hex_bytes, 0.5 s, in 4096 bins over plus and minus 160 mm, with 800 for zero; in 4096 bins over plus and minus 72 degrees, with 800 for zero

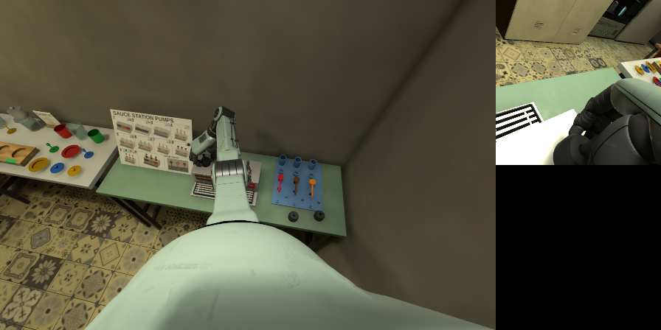R -204 810 571, 0 100 1, -94 0 -33, 40, tips 20 28 148, 30 86 150, 8 86 149, -14 49 75. Base. Head -8 56. Camera 945, 0 83 56, 100 0 0

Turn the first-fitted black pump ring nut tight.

8057FF806804809A81C9E7F17ED80B7FF7EE7F38027FA80D8008107C5800800800800800
